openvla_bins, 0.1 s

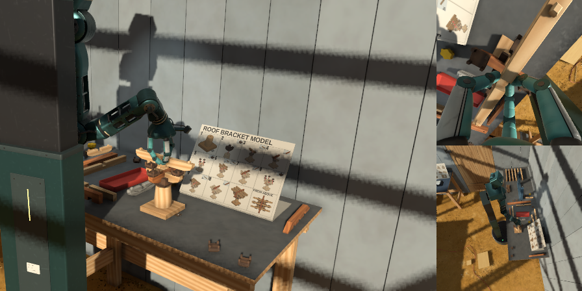R -201 55 1501, -3 95 32, -51 26 -82, 14, tips 0 -27 153, 9 5 149, -7 4 152. Base. Camera 696, 7 -96 -29

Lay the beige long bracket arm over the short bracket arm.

128 129 128 128 128 128 0 128 128 128 128 128 128 128 128 128 128 128 128
